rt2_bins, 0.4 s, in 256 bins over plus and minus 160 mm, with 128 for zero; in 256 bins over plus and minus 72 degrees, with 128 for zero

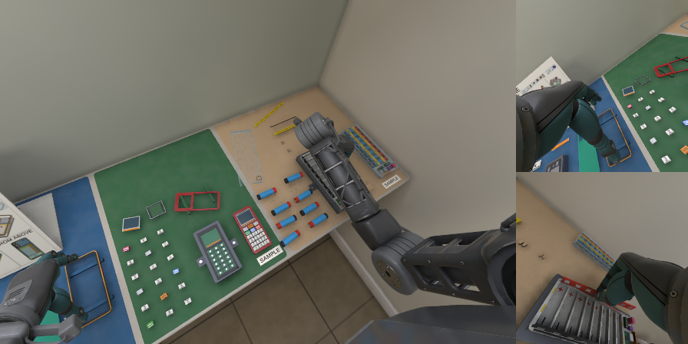R 382 -410 875, -19 -9 -98, -13 -98 12, 0, tips 15 40 124, 16 52 126, 6 44 63, -10 43 56. L 368 312 980, 0 1 -100, -100 0 0, 96, tips 15 12 123, 21 -106 124, 4 -106 125, -13 -107 122. Base. Camera 184 50 1499, 39 -30 -87, -51 -86 7

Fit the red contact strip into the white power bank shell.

0 126 129 117 128 114 128 255 128 128 128 128 128 128 128 128 128 128 128 128 128 128 128 128 128 128 0 128 128 128 128 128 128 128 128 128 128 128 128 128 128 128
